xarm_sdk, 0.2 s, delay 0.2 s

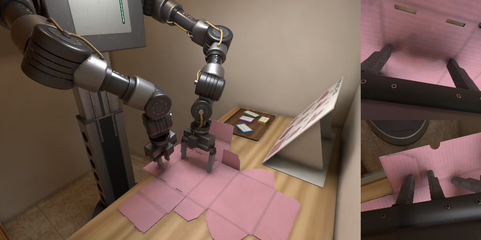R 414 -6 27, -21 22 -95, -6 97 24, 26. L 498 80 16, 1 -17 -98, 100 7 0, 110. Base. Camera 887 -366 488, -65 62 -45, 70 71 -3
right.set_servo_cartesian([414.0, -5.5, 27.3, 166.1, -11.2, -173.4])
right.set_gripper_position(203)
left.set_servo_cartesian([498.4, 79.7, 16.1, 180.0, 10.0, 94.2])
left.set_gripper_position(847)
base.move(0.0, 0.0, 0.0)

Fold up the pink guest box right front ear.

right.set_servo_cartesian([425.4, -46.6, 74.8, 170.9, -8.1, -174.8])
right.set_gripper_position(297)
left.set_servo_cartesian([497.7, 80.6, 3.0, 180.2, 10.1, 94.2])
left.set_gripper_position(850)
